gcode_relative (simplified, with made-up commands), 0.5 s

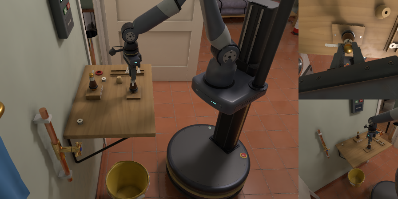R 462 -203 108, 0 0 -100, -21 -98 0, 22. Base. Camera 950 649 783, -43 -63 -65, -82 57 -1

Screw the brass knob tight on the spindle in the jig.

G91 G1 X0.6 Y-0.1 Z-0.1 A-0.4 B0.0 C1.1 S36.9
